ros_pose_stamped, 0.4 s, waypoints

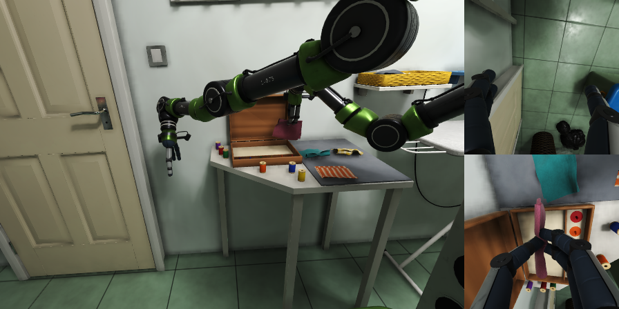R 641 157 946, 19 0 -98, -98 2 -19, 0, tips 0 -5 146, 12 5 147, -12 4 148. L 530 683 818, 0 0 -100, -100 0 0, 126, tips 0 75 145, 12 -74 147, -12 -74 147. Base. Camera -313 480 1200, 92 -5 -39, -7 -100 -4
right_pose: {position: {x: 0.6406, y: 0.1575, z: 0.9456}, orientation: {x: -0.698, y: 0.709, z: -0.069, w: 0.069}}
right_gripper: {position: 0.0000}
right_thumb: {thumb_x: 0.0000, thumb_y: -0.0049, thumb_z: 0.1455}
right_index: {index_x: 0.0115, index_y: 0.0048, index_z: 0.1469}
right_middle: {middle_x: -0.0115, middle_y: 0.0041, middle_z: 0.1477}
left_pose: {position: {x: 0.5296, y: 0.6829, z: 0.8178}, orientation: {x: 0.707, y: -0.707, z: 0.000, w: 0.002}}
left_gripper: {position: 0.1261}
left_thumb: {thumb_x: 0.0000, thumb_y: 0.0752, thumb_z: 0.1454}
left_index: {index_x: 0.0115, index_y: -0.0741, index_z: 0.1465}
left_middle: {middle_x: -0.0115, middle_y: -0.0741, middle_z: 0.1465}
base: {forward: 0.0000, left: 0.0000, turn_left: 0.000}

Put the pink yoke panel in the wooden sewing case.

right_pose: {position: {x: 0.7023, y: 0.2011, z: 0.9344}, orientation: {x: -0.698, y: 0.706, z: -0.085, w: 0.086}}
right_thumb: {thumb_x: 0.0000, thumb_y: 0.0253, thumb_z: 0.1249}
right_index: {index_x: 0.0115, index_y: -0.0188, index_z: 0.1327}
right_middle: {middle_x: -0.0115, middle_y: -0.0225, middle_z: 0.1320}
left_pose: {position: {x: 0.5297, y: 0.6828, z: 0.8178}, orientation: {x: 0.707, y: -0.707, z: 0.000, w: 0.002}}
base: {forward: -0.0001, left: 0.0000, turn_left: 0.000}
